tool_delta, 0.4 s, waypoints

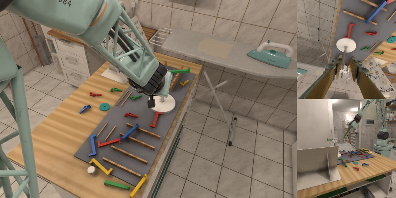R 60 614 657, 15 76 63, -97 0 23, 29. Base. Camera 1726, 2 72 70, 100 -3 0

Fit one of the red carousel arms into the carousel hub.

R579500617501501503500 B500500500
